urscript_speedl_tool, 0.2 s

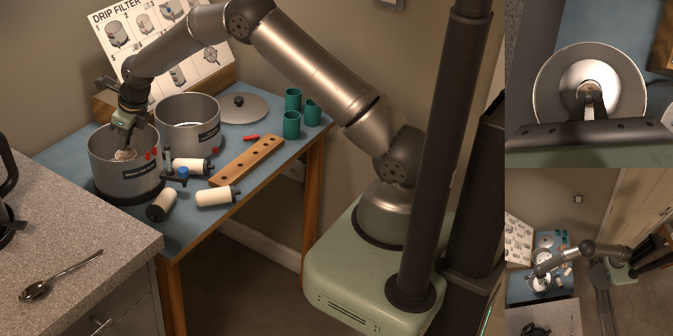R -331 899 1261, -29 95 9, 30 0 96, 13. Base. Camera 1809, -1 61 79, 100 1 0

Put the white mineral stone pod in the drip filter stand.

speedl(in_tool([-0.022, 0.001, 0.075, 0.00, 0.00, 0.00]), a=5)
rq_move(255)
set_base([0.000, 0.000, 0.00])
